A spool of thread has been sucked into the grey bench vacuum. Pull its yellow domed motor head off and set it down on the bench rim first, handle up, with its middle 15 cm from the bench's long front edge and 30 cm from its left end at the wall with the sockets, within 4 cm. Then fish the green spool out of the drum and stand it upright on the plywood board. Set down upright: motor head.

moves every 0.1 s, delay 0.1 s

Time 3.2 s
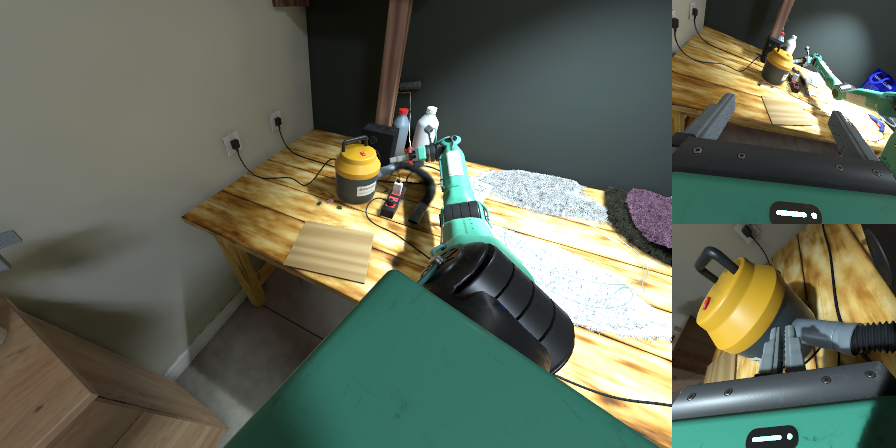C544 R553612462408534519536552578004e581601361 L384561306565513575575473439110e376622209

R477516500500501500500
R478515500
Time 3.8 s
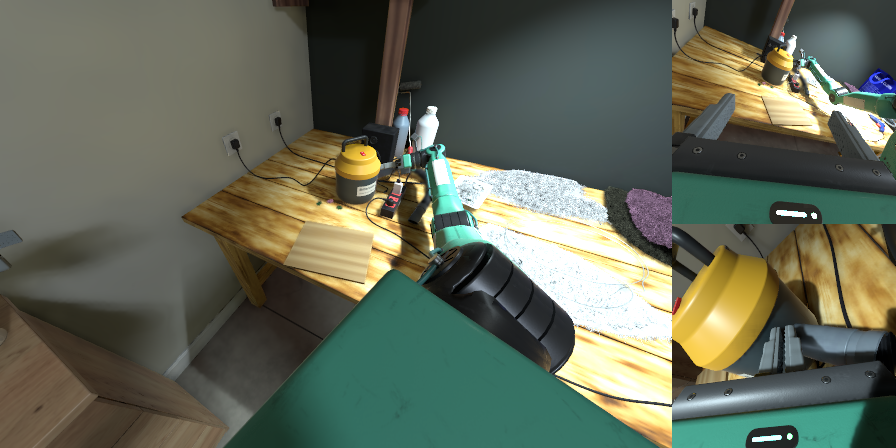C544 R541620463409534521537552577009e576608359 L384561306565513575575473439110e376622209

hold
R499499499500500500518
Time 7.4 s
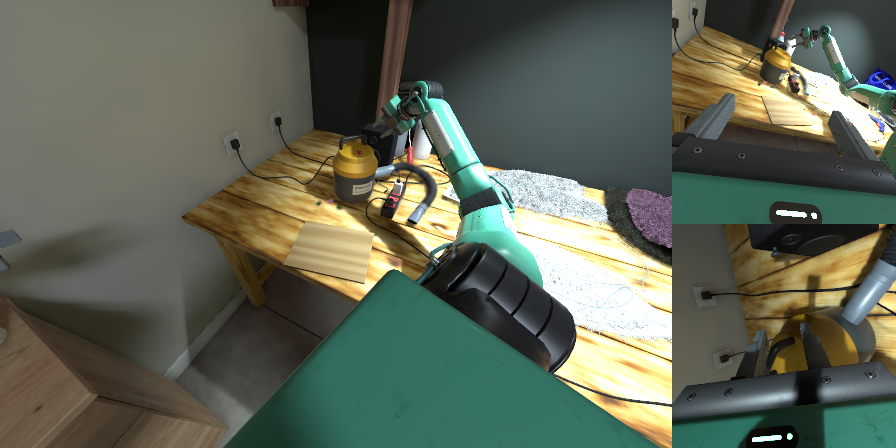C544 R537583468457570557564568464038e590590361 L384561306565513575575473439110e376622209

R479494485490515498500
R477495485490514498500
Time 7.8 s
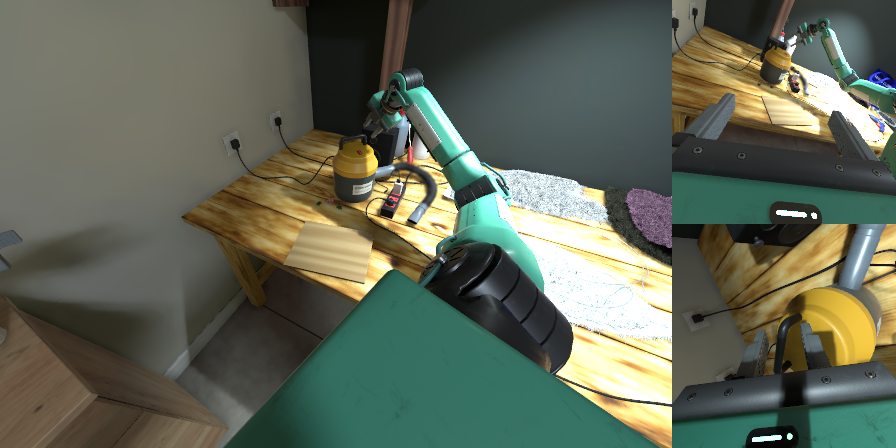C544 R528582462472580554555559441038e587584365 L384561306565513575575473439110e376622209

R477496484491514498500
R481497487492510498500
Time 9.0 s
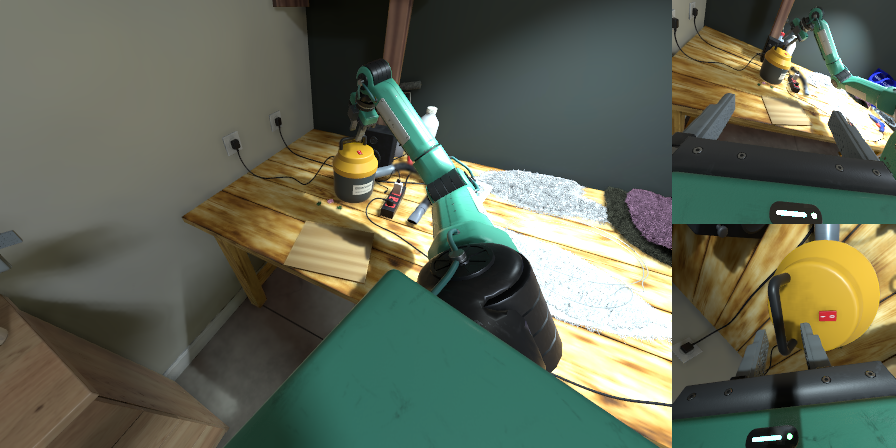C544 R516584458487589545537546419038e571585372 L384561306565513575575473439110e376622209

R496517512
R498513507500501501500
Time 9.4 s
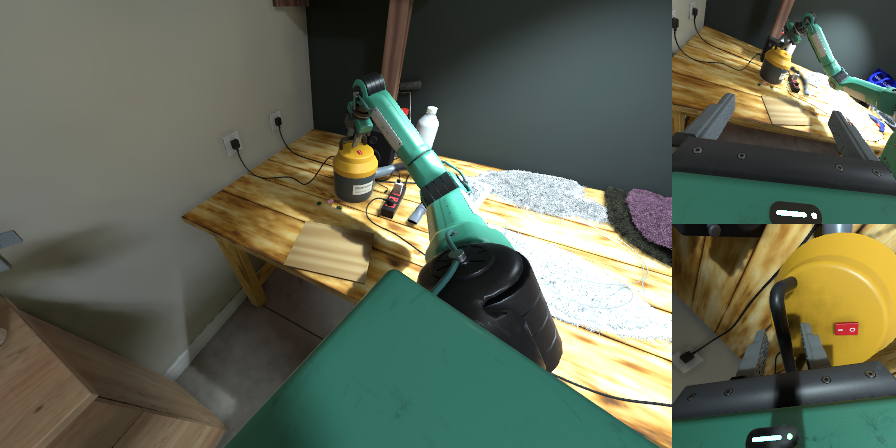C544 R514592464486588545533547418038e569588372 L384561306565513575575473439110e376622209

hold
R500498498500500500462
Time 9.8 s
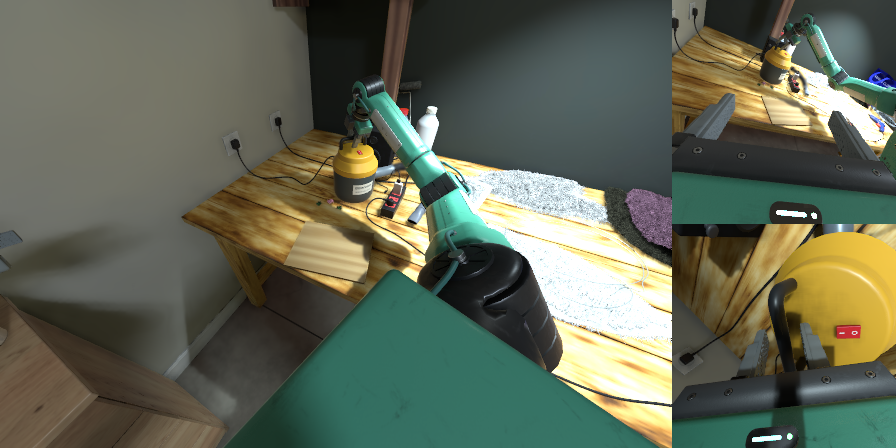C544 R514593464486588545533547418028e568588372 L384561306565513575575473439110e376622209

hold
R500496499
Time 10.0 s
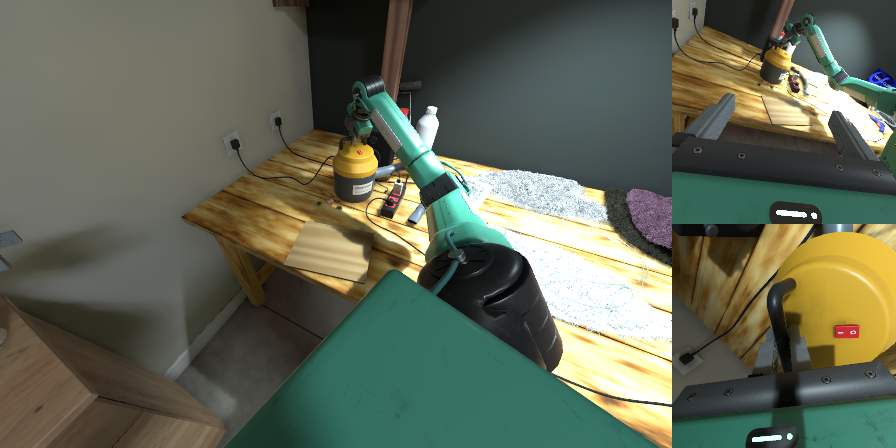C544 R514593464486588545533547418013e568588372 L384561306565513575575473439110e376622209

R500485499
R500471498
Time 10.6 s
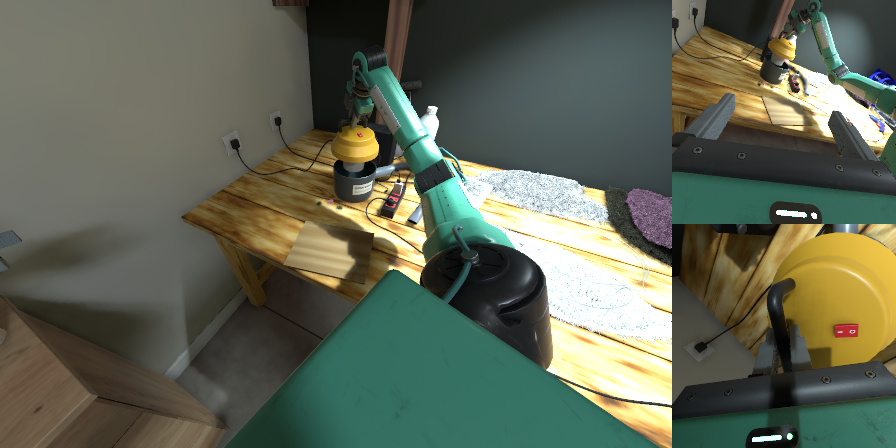C544 R512574463486588545534547419013e564581376 L384561306565513575575473439110e376622208

R455481474500489500500e480493506
R452492472500488499500e485497503
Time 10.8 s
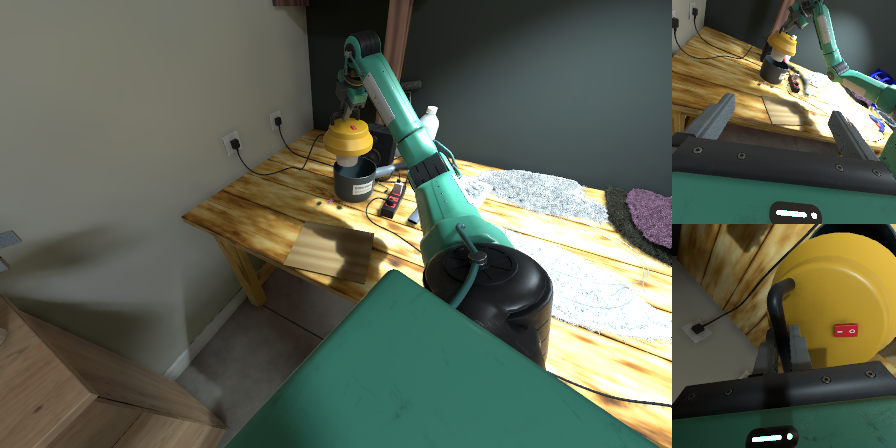C544 R503568459482588543541546421013e559577378 L384561306565513575575472439110e376622208

R449499471499487499500e483498503
R451501472499487500500e480503502
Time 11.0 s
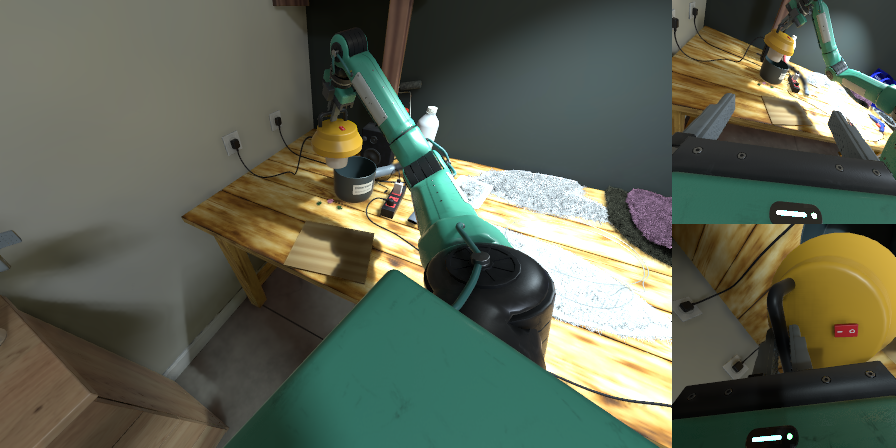C544 R492568453479589541548546425013e556576378 L384561306565513575575472439110e376622208

R451505472500487500500e476507502
R451509471500488499500
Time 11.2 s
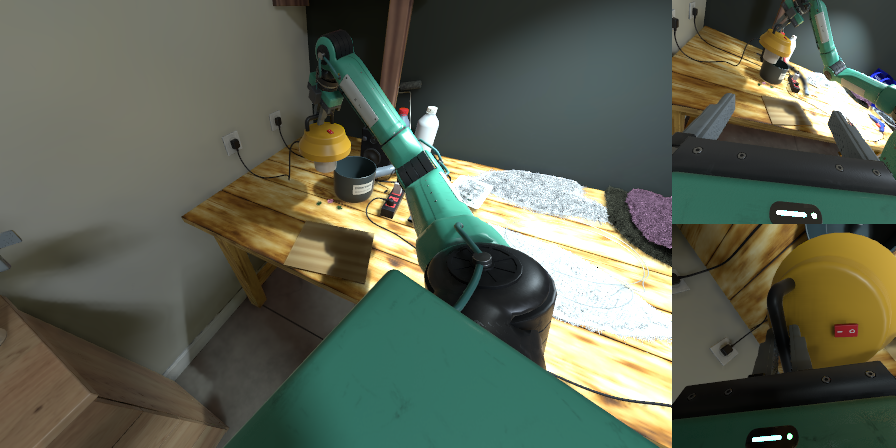C544 R481569447475589538555546430013e552577379 L384561306565513575575473439110e376622209

R452513471499489499500
R454515473499490500500
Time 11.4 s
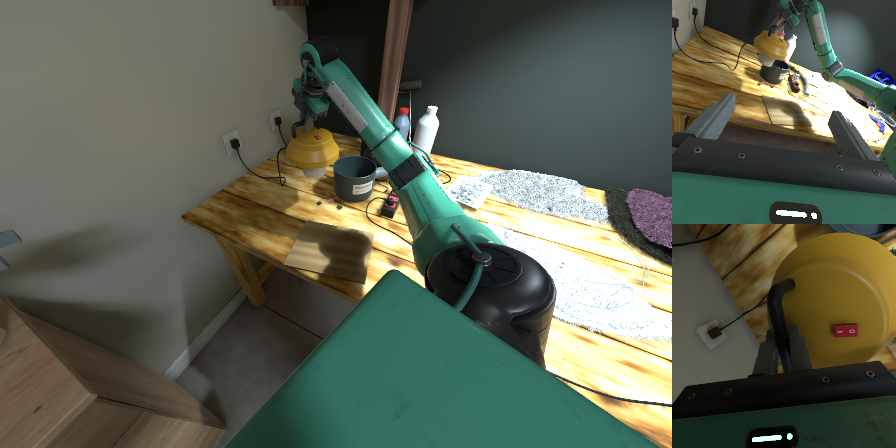C544 R470572441472589536562545435013e547578379 L384560306565513575575472439110e376622209

R455519474499490500500
R456521474500491500500
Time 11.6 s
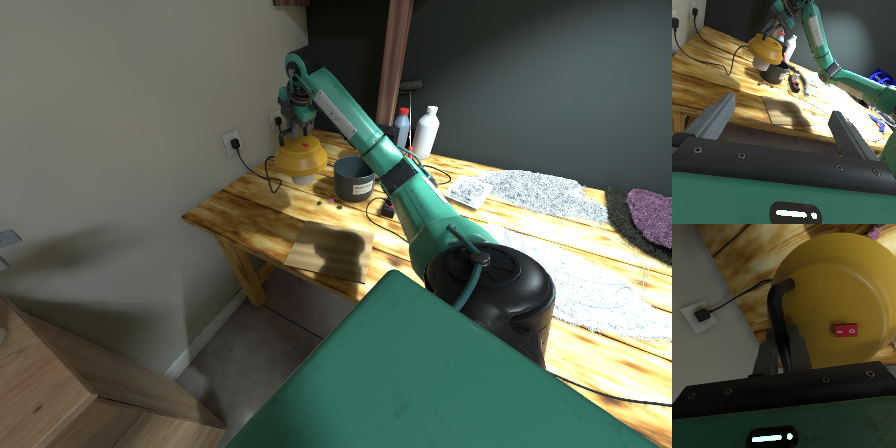C544 R460577436470589533566545440013e542581379 L385560306565513575575472439110e377621209

R456521473500491499500
R456522474500491499500
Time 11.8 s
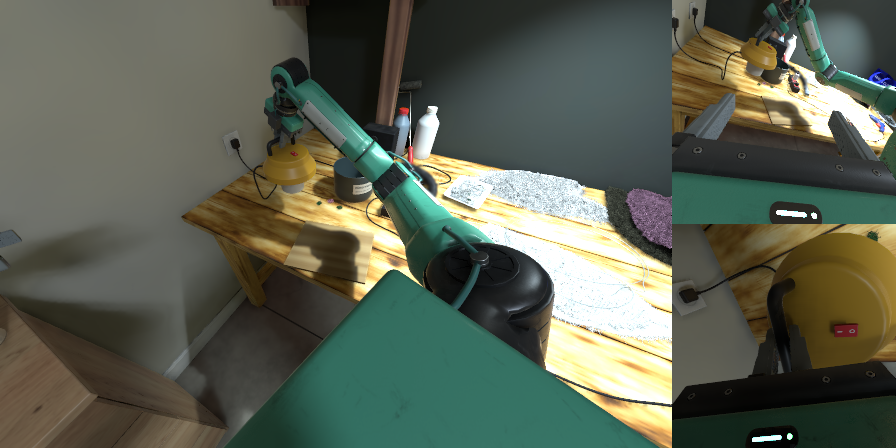C544 R450583431468589531570545445013e537584378 L385560306565513575575472439110e377621209

R456521474499491500500
R458522474499491500500
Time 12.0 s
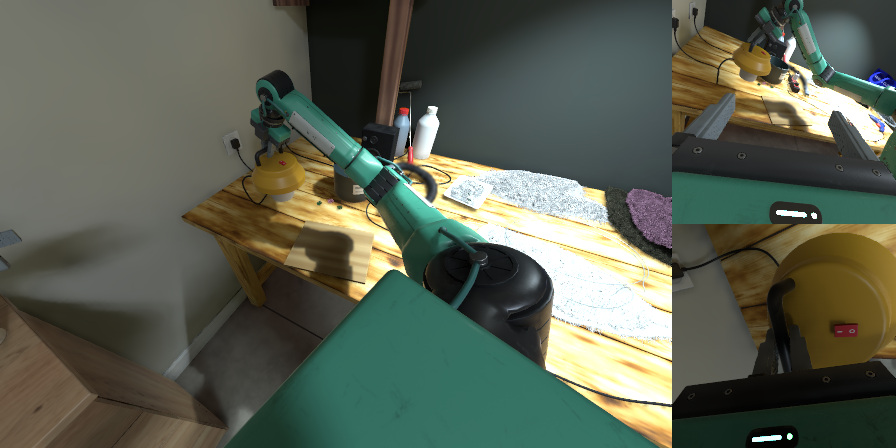C544 R440588426466590528574544450013e532587378 L385560306565513575575473439110e377621209

R465523478500492499500
R473524483500494500500
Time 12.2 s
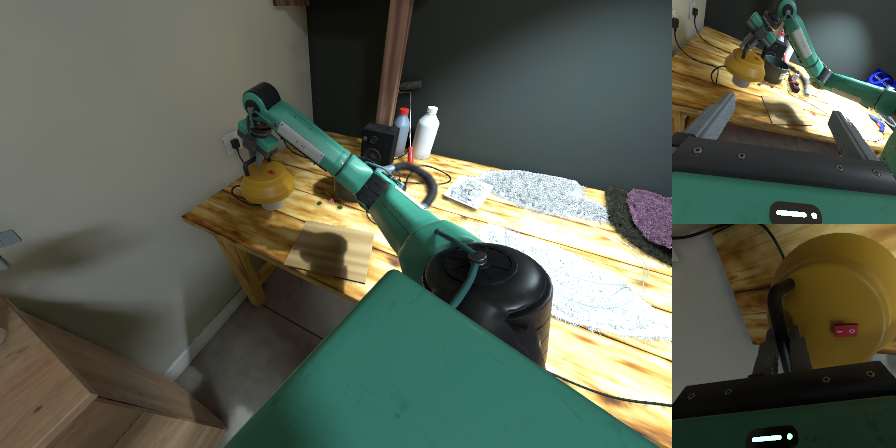C544 R431594420464590525578544455013e527589376 L385560306565513575575472439110e377621209

R486522490
R497519496499499500500
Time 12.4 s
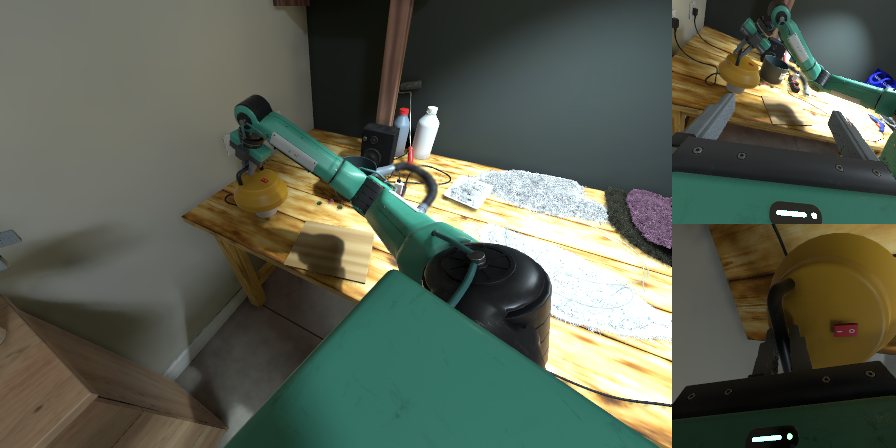C544 R426600418463590524579544458013e523592375 L385560306565513575575472439110e377621209

R502514499
R502509499
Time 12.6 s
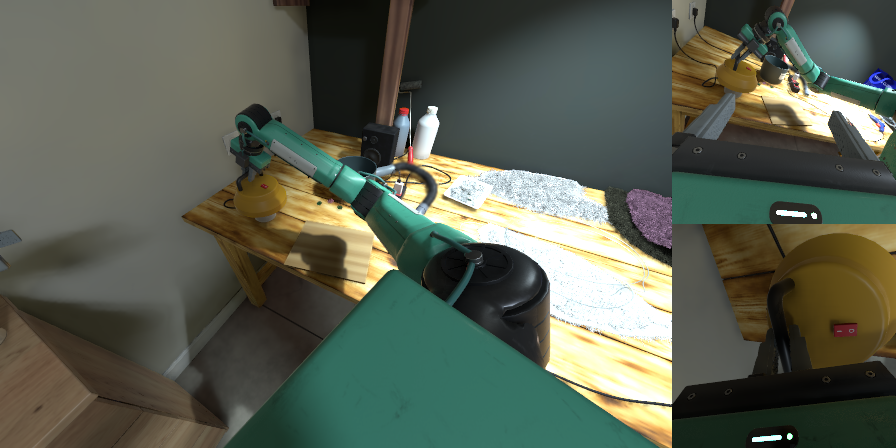C544 R425605417463590523579544458013e523594374 L385560306565513575575473439110e377622209

R501502499
hold
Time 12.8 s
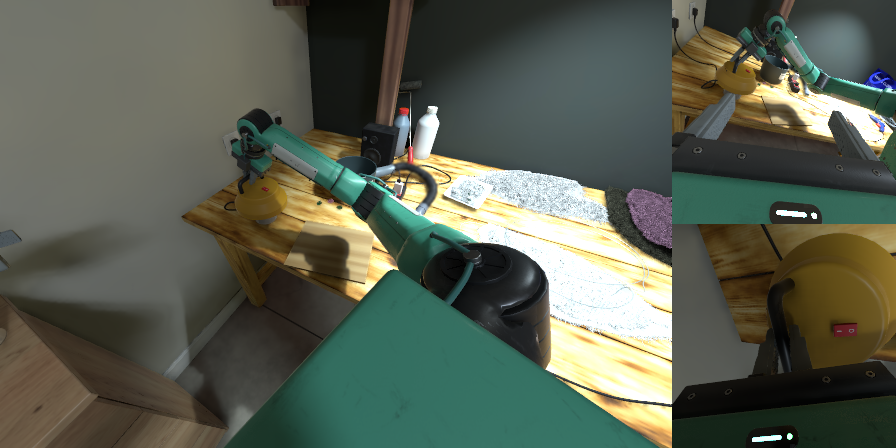C544 R425607418463590523579544458013e524596373 L385560306565513575575473439110e377622209

R501497498
R501497498500500499500
hold
R501498499
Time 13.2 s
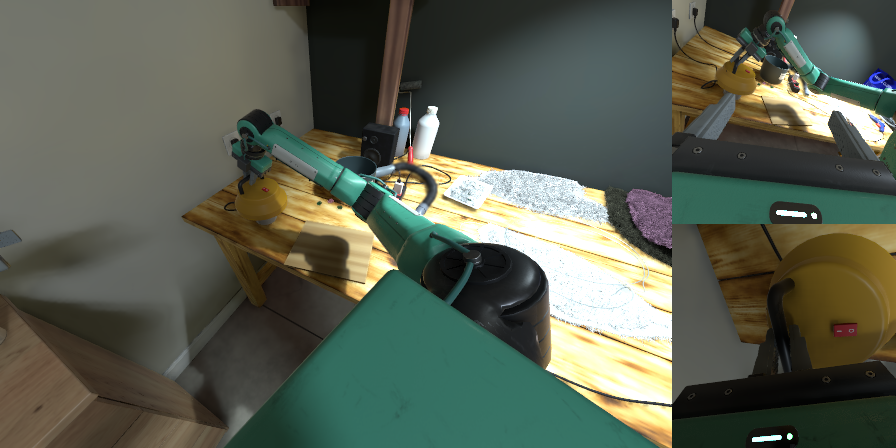C544 R425607418463590523579544458013e524596373 L385560306565513575575473439110e377622209

R501501499501500500527
hold
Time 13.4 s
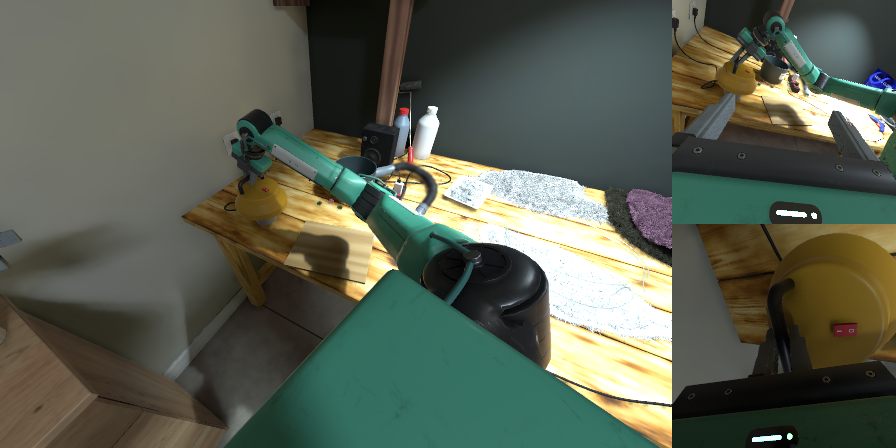C544 R425607418463590523579544458013e524596373 L385560306565513575575472439110e377622209

hold
hold
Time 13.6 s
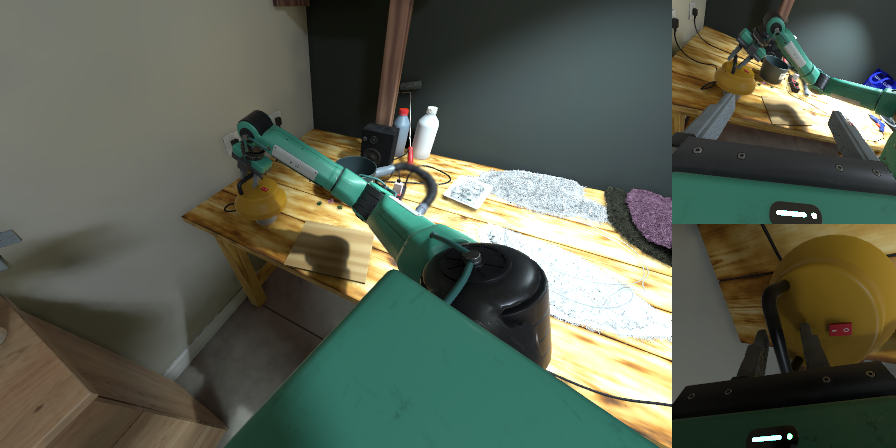C544 R425607418463590524579544458040e524596374 L385560306565513575575473439110e377622209

R501498498
R505489496
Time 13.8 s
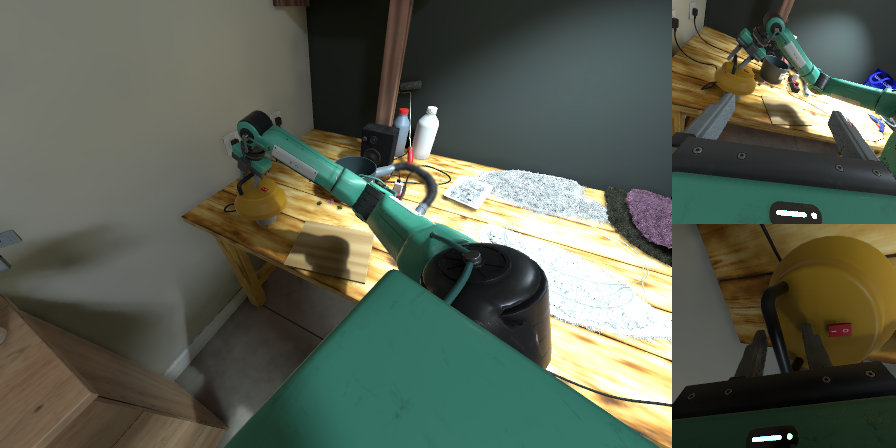C544 R425608418463590524579544458040e524596374 L385561306565513575575473439110e377622209

R511478495500500499508
R521470496500499498500e506491504
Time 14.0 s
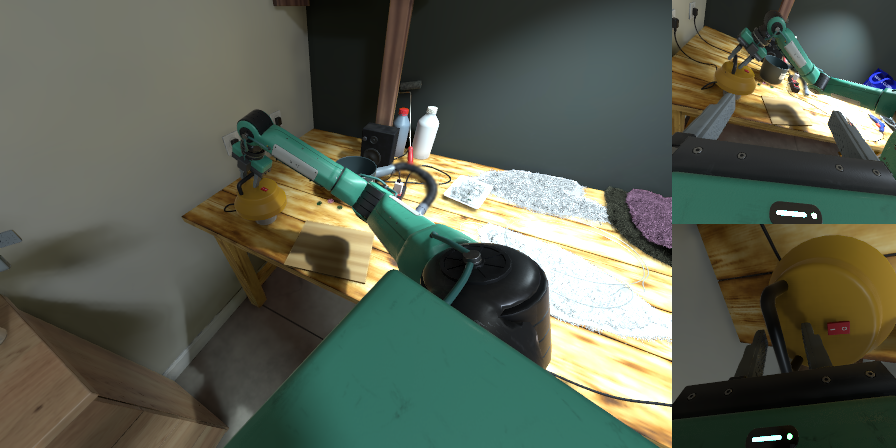C544 R426606417463590524580544458040e525595374 L385561306565513575575472439110e377622209

R531469499500498497500
R540481509500496496500
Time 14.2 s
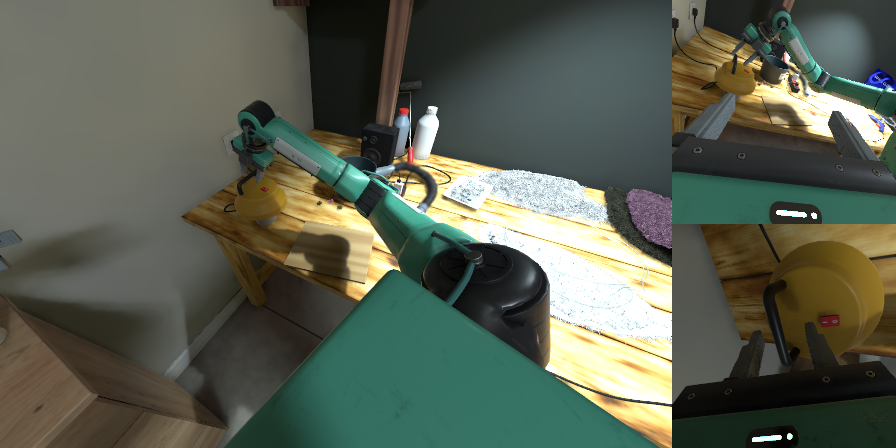C544 R430600416464590524580543459048e526593375 L385561306565513575575473439110e377622209

R546497519499494494500
R549504523499493492500
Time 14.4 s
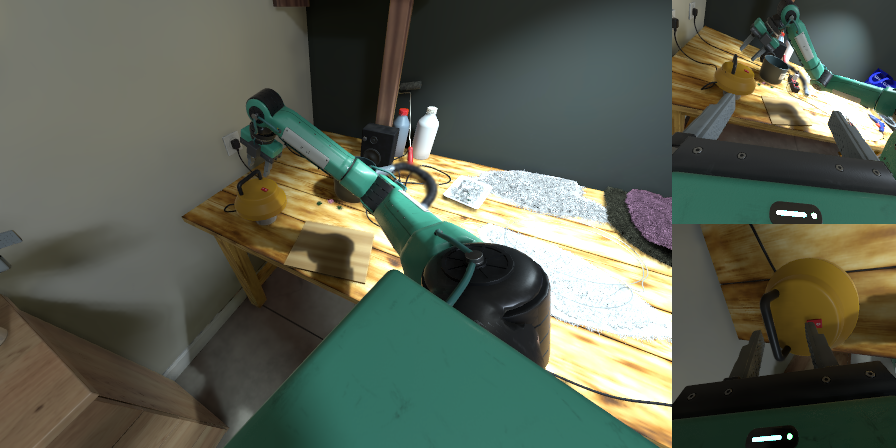C544 R438595418466591523583540461048e532591376 L385561306565513575575473439110e377622209

R549505523499493492500
R549505523500493493500
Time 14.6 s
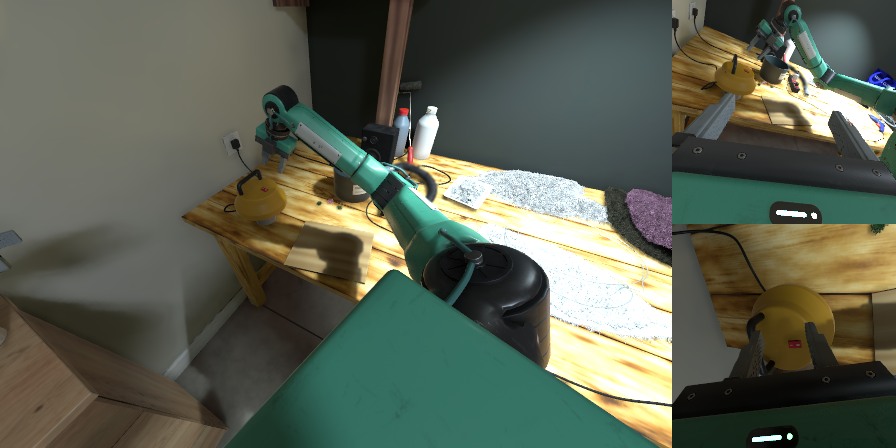C544 R449596423471593521587535465048e538589377 L384561306565513575575473439110e377622209

R548505522500493493500
R548504522500494493500
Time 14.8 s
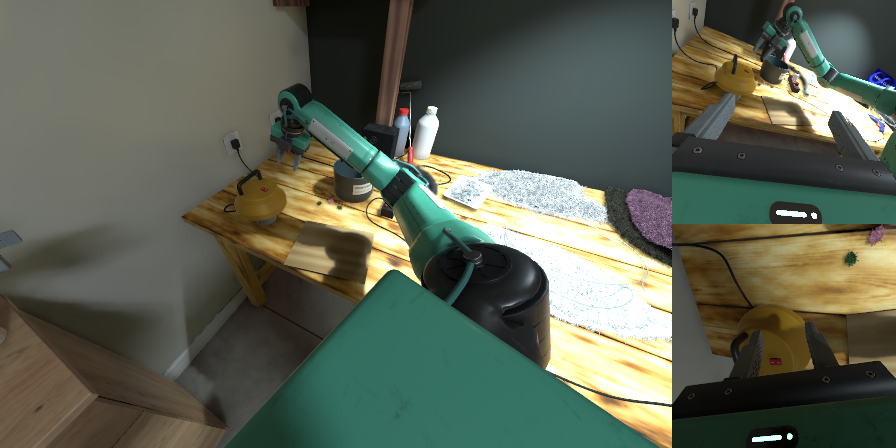C544 R460598429475595519590530470048e546587377 L384561306565513575575473439110e377622209

R548505523500494492500
R548505522499494492500
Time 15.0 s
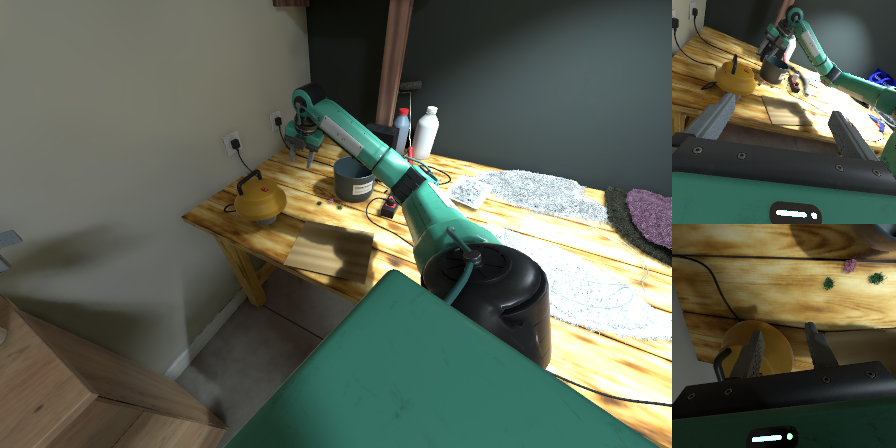C544 R471599434479596517593525474048e552585377 L384561306565513575575473439110e377622209

R548504523500493493500
R548504523500493493500
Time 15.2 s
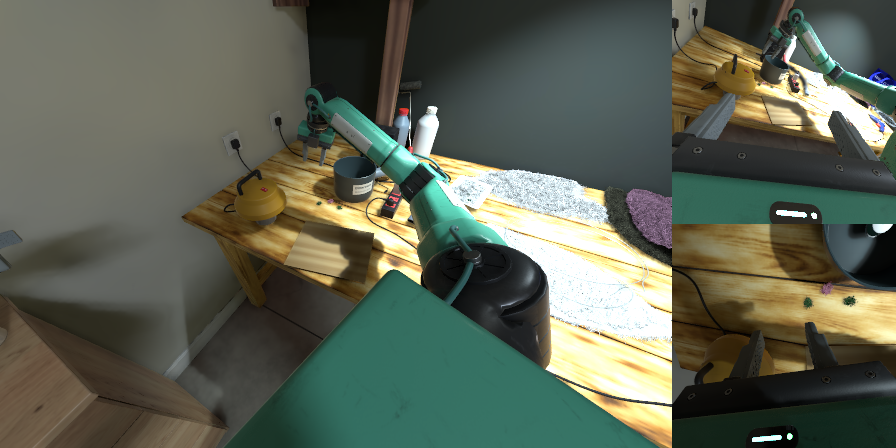C544 R481600439484598516596519478048e556583377 L384561306565513575575473439110e376622209

R548504522500494492500
R548504522500494492500
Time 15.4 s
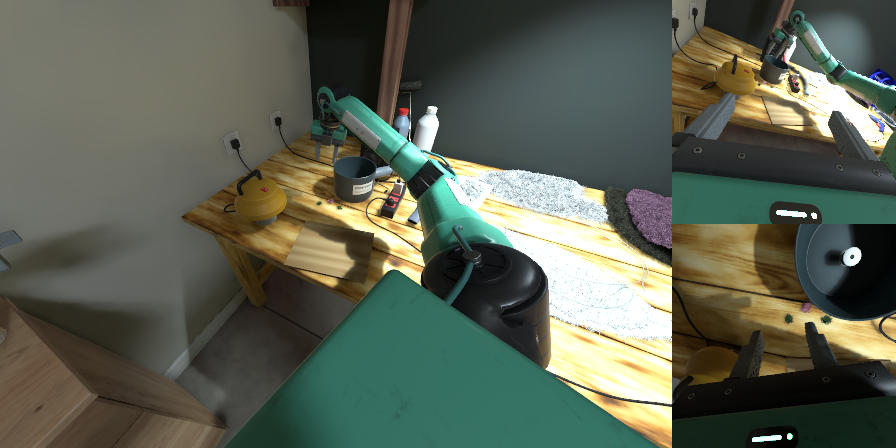C544 R492602444489598515598514484048e561581377 L384561306565513575575473439110e376622209

R546507522500494493500
R539516519500495494500
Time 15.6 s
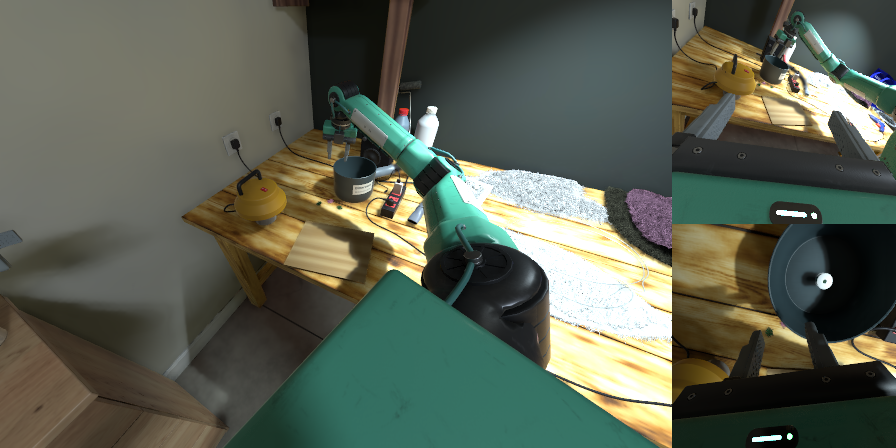C544 R503603449494599514599507488048e564579376 L384561306565513575575473439110e376622209

R532526515500496495500
R519535508500497497500
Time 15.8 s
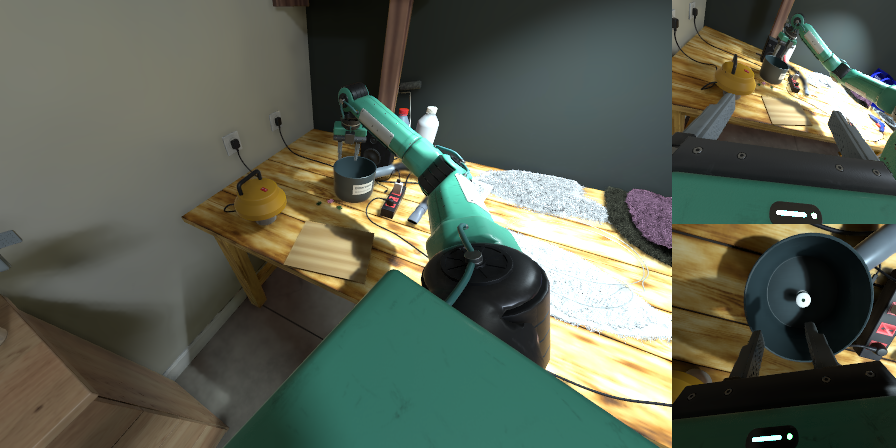C544 R512606454498599513600503492048e567578376 L384561306565513575575473439110e376622209

R508538503
R502532500e500514496
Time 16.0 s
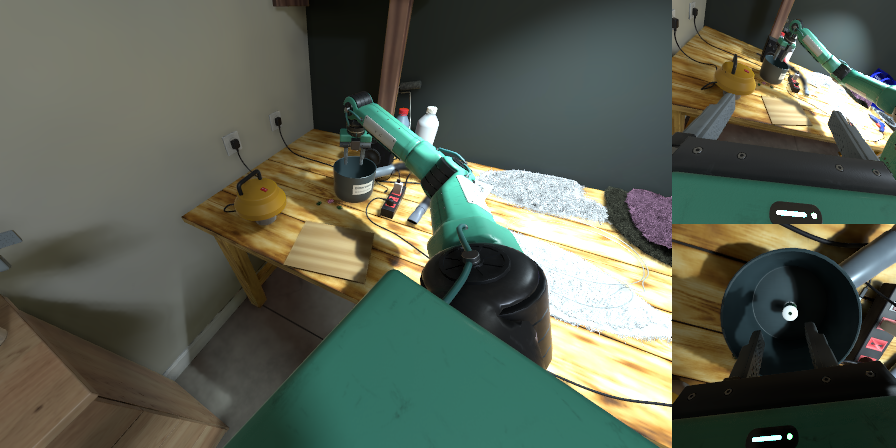C544 R517614456500599513600500495048e568579375 L384561306565513575575473439110e376622209

R500523498e498512497
R500511498
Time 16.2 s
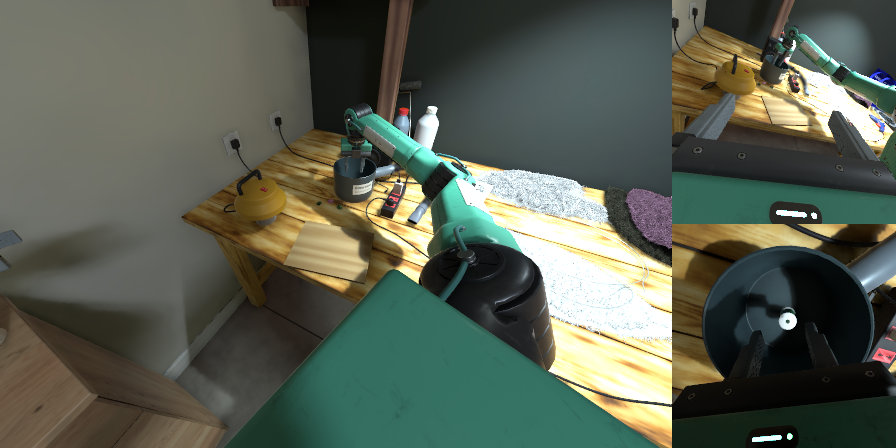C544 R517622457501599513600500495048e569582374 L384561306565513575575473439110e376622209

hold
hold
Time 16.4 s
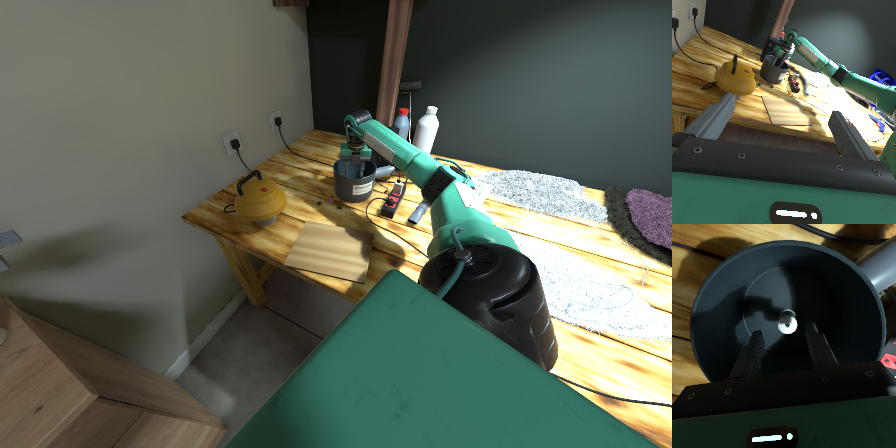C544 R517625457501599513600500495048e569583373 L384561306565513575575473439110e376622209

hold
hold
R501510498
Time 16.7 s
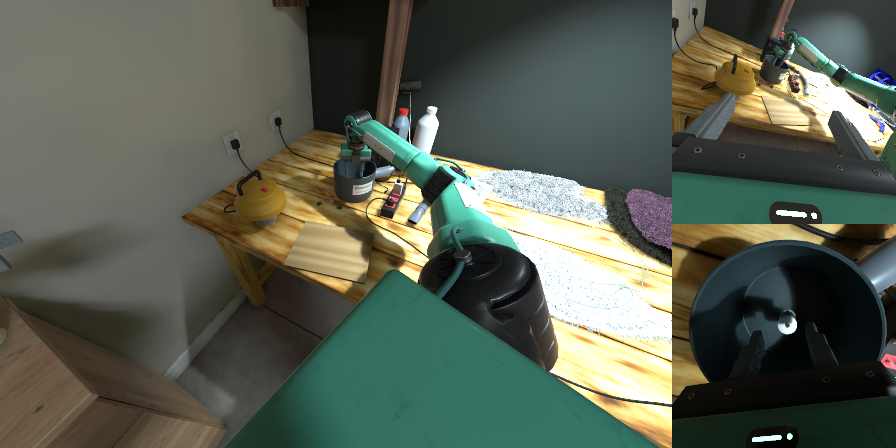C544 R517625457501599513600500495048e569583373 L384561306565513575575473439110e376622209

R503521497
R503526497
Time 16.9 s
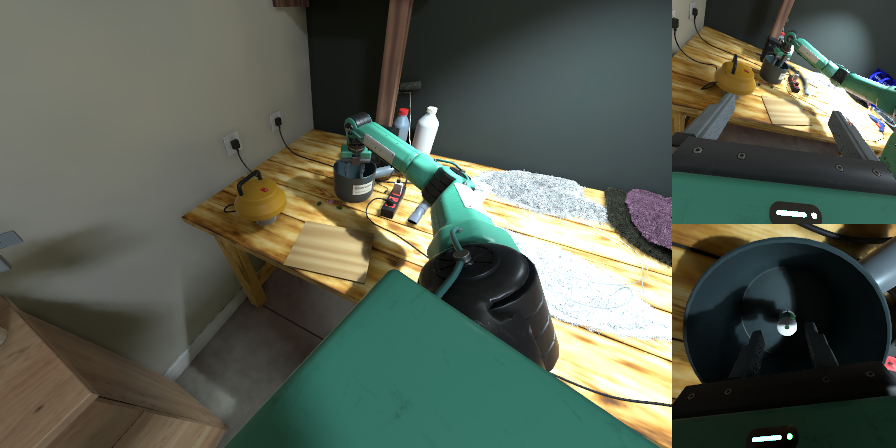C544 R518628457501599513600500495048e570584373 L384561306565513575575473439110e377622209

R501525498
R500523498
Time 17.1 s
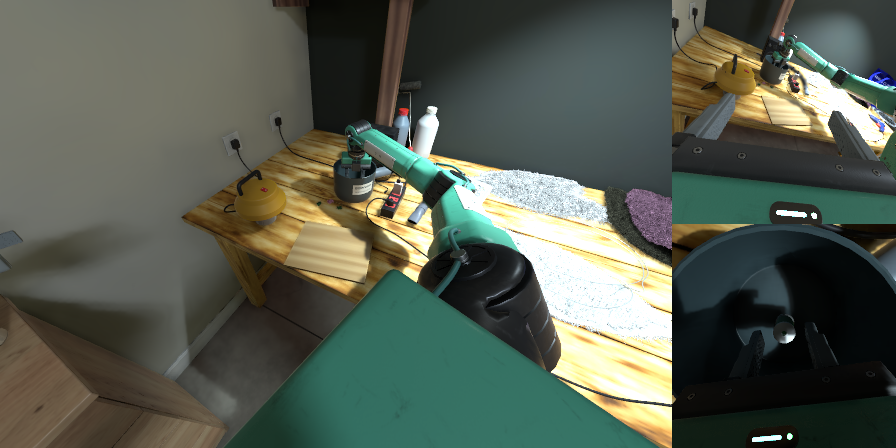C544 R518634456501599513600500495048e570586372 L384561306565513575575473439110e376622209

R500519498
R500510499
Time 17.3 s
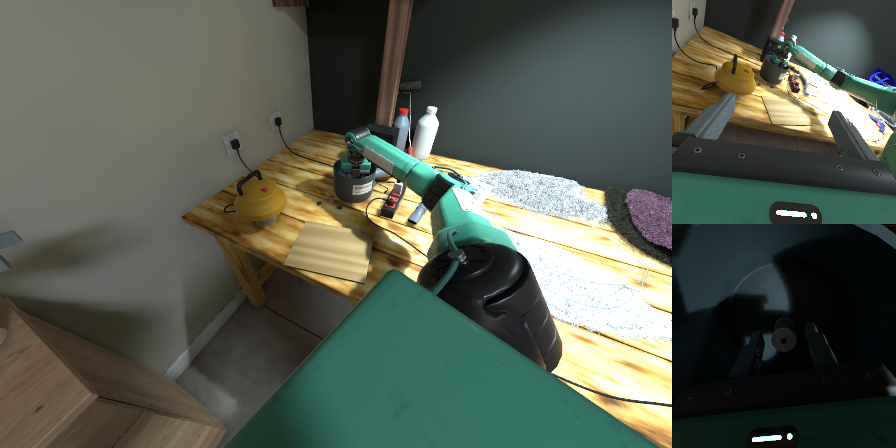C544 R518640456501599513600500495048e570587372 L384561306565513575575473439110e376622209

hold
hold
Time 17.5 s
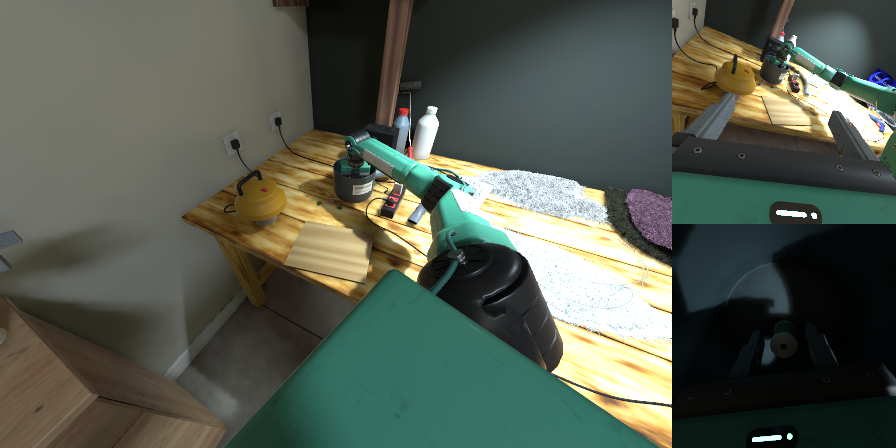C544 R518642456501599513600500495048e570588372 L384561306565513575575473439110e376622209

R500498498501500500474
hold
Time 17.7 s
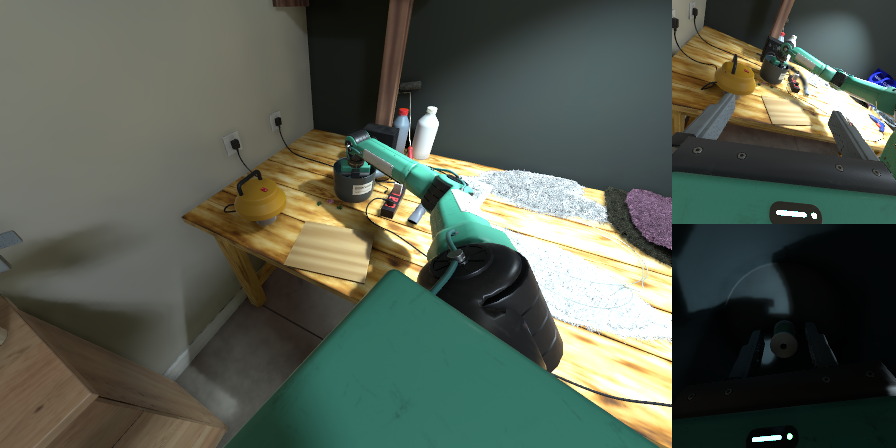C544 R518641456501599513600500495046e570588372 L384561306565513575575473439110e376622209

hold
hold
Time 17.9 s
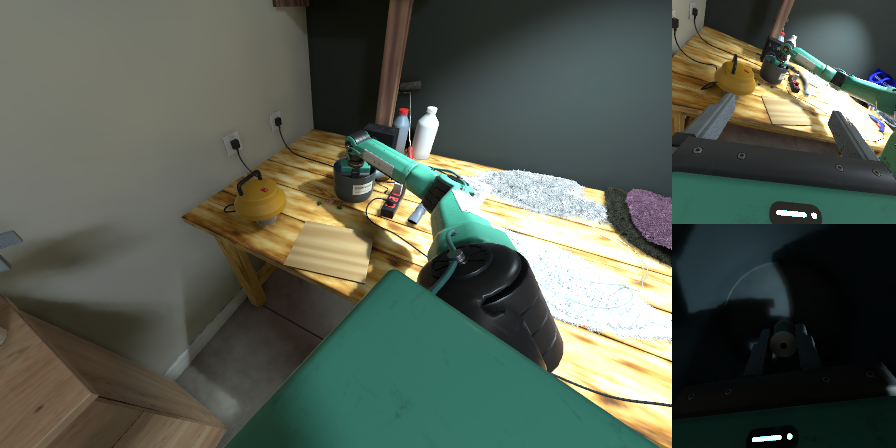C544 R518642456501599514600500495027e570588371 L384561306565513575575473439110e376622209

R500498499
R500498499500500500495
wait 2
R500486499
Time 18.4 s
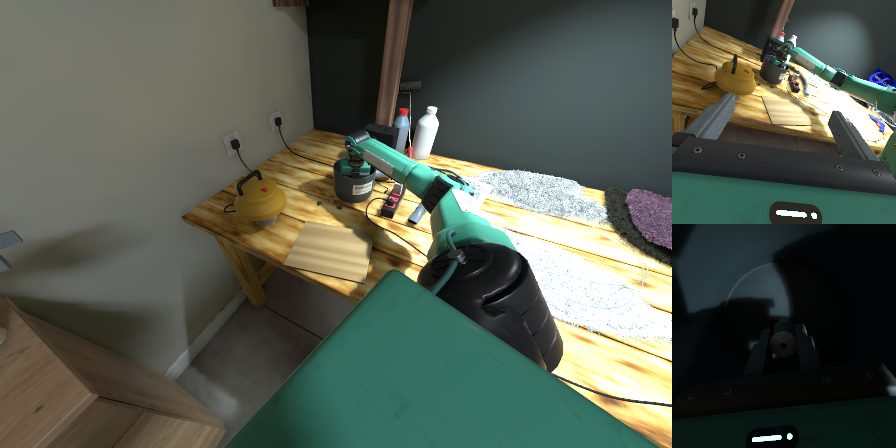C544 R518641456501599514600500495027e570588372 L384561306565513575575473439110e376622209

R500472499
R501457499
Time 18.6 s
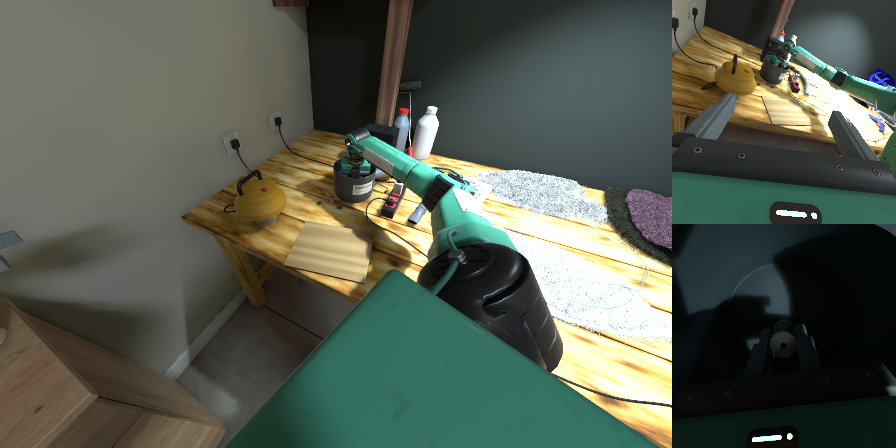C544 R518638456501599514600500495027e570588372 L384561306565513575575473439110e376622209

R500449499
R499445498
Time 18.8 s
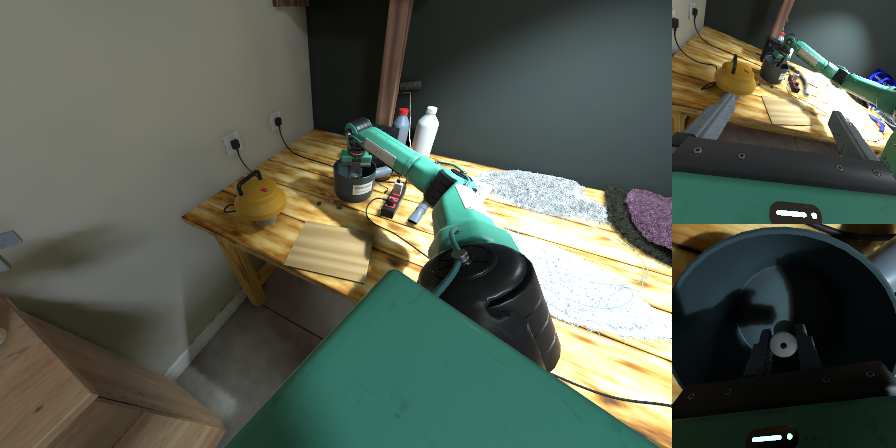C544 R518628456501599514600500495027e571585372 L384561306565513575575473439110e376622209

R499446494
R495454481
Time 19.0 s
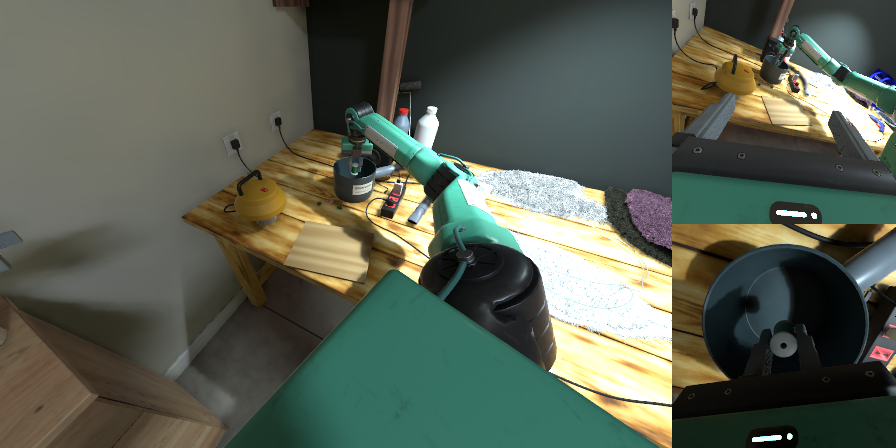C544 R518616456501599514600500495027e570581374 L384561306565513575575473439110e376622209

R491466466
R489482454
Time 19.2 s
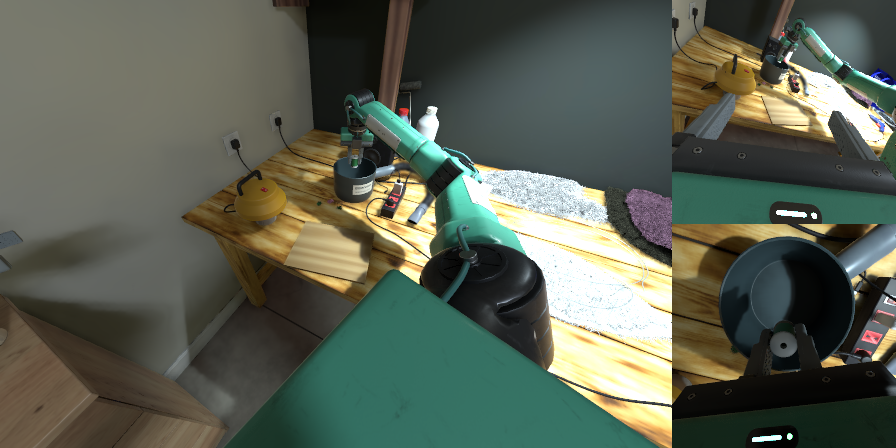C544 R516607451501599514600500495027e572578374 L384561306565513575575473439110e377622209

R487495448
R486505446499500499500
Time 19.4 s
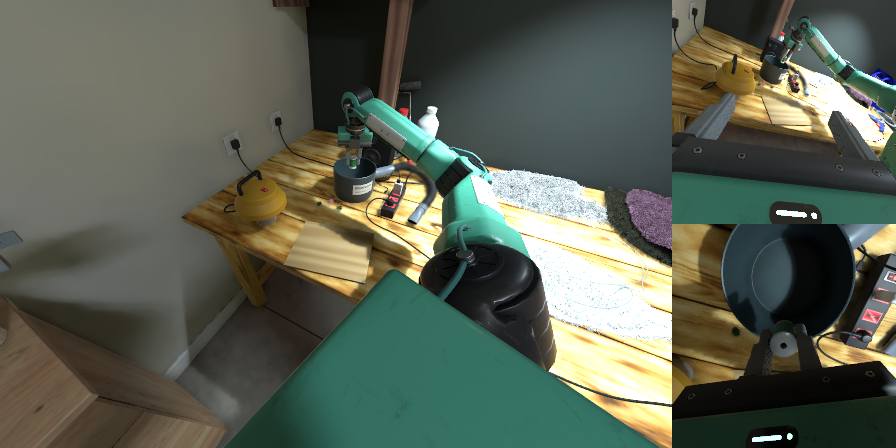C544 R514604441501599514600500495027e576577372 L384561306565513575575473439110e376622209

R486510447
R486514448
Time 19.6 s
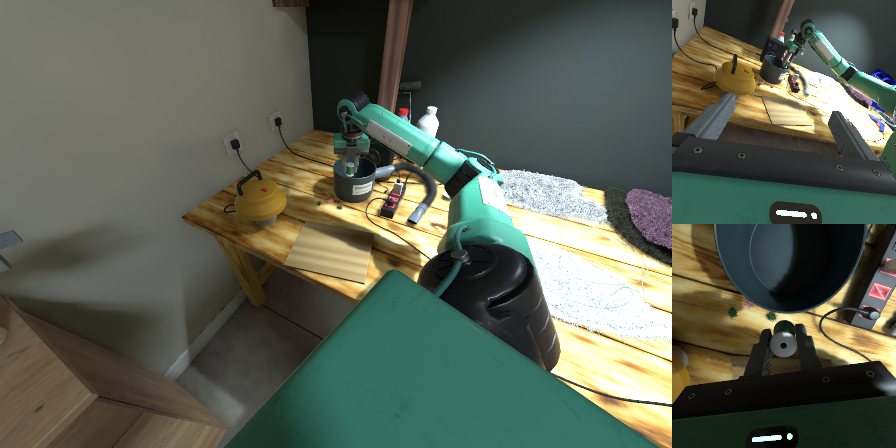C544 R510606429502599514600499495027e581577370 L384561306565513575575473439110e376622209

R486518448
R487522450
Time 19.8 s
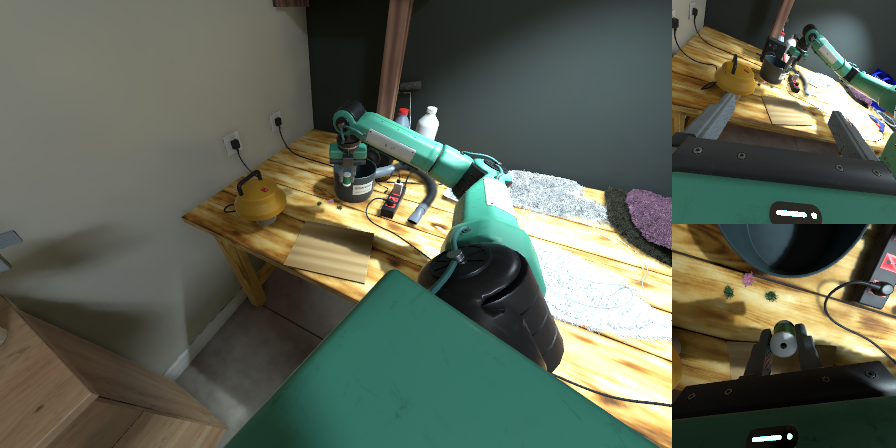C544 R507609418501599514600499495027e585576368 L384561306565513575575473439110e376622209

R487524452
R487525452
